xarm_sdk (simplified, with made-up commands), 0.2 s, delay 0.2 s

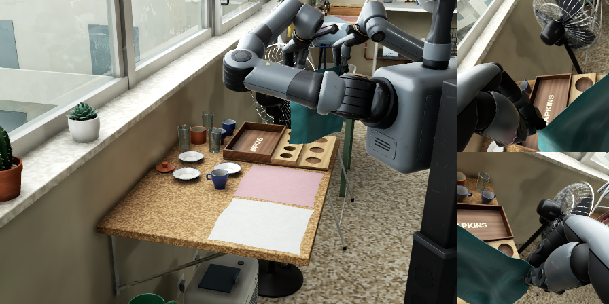R 541 -83 326, -1 7 -100, 100 5 -1, 0, tips 15 44 124, 24 52 125, 6 53 125, -13 48 121. L 541 84 331, 0 -8 -100, -100 6 0, 0, tips 8 -46 121, 23 -41 121, 6 -57 128, -13 -47 121. Base. Camera -950 1054 794, 83 -40 -39, -43 -90 0
right.set_servo_cartesian([540.5, -83.4, 325.8, -179.6, -4.0, 92.8])
right.set_gripper_position(0)
right.move_thumb(14.6, 44.3, 123.6)
right.move_index(23.9, 51.8, 125.3)
right.move_middle(5.6, 53.3, 124.8)
right.move_ring(-12.6, 47.7, 121.1)
left.set_servo_cartesian([540.9, 83.7, 330.7, -179.8, -4.3, -93.4])
left.set_gripper_position(0)
left.move_thumb(7.8, -46.1, 121.2)
left.move_index(23.0, -40.9, 121.3)
left.move_middle(5.6, -56.5, 127.6)
left.move_ring(-12.6, -47.4, 121.3)
base.move(0.0, 0.0, 0.0)

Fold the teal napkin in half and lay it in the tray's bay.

right.set_servo_cartesian([540.6, -83.3, 325.9, -179.6, -4.0, 92.8])
right.move_thumb(21.8, 78.2, 105.8)
right.move_index(21.9, 30.2, 115.3)
right.move_middle(5.6, 41.3, 119.0)
right.move_ring(-13.1, 47.8, 121.0)
left.set_servo_cartesian([540.8, 83.8, 330.7, -179.8, -4.3, -93.4])
left.move_thumb(20.7, -74.6, 106.5)
left.move_index(21.7, -28.7, 114.6)
left.move_middle(5.6, -39.3, 119.3)
left.move_ring(-12.2, -48.1, 121.3)
